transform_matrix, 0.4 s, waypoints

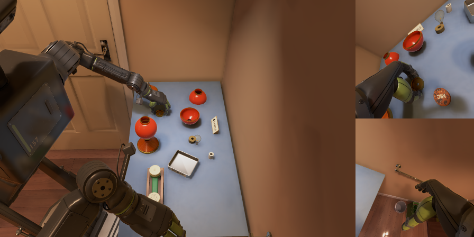R 498 -154 388, 0 0 -100, 100 0 0, 96, tips 15 -12 123, 21 106 124, 4 106 125, -13 107 122, -28 104 102. L 255 520 16, 0 0 -100, -93 -36 0, 34, tips 15 -22 124, 25 -71 125, 6 -71 125, -10 -40 61, -21 -40 55. Base. Camera 609 -373 1054, -18 63 -75, 96 29 1
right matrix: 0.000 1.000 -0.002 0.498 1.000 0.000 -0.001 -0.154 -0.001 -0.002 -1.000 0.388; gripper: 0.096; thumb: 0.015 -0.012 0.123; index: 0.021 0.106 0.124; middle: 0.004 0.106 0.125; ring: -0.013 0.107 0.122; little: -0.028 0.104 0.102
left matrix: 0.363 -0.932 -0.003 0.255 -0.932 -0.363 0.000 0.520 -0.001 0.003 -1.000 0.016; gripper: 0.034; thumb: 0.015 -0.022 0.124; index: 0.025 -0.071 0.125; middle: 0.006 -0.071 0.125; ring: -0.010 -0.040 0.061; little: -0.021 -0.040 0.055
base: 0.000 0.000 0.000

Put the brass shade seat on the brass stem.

right matrix: 0.000 1.000 -0.002 0.498 1.000 0.000 0.000 -0.154 0.000 -0.002 -1.000 0.388
left matrix: 0.478 -0.878 -0.003 0.245 -0.878 -0.478 -0.002 0.532 0.000 0.004 -1.000 0.043; gripper: 0.019; thumb: 0.017 -0.047 0.117; index: 0.023 -0.058 0.122; middle: 0.006 -0.059 0.121; ring: -0.010 -0.041 0.058; little: -0.021 -0.041 0.053
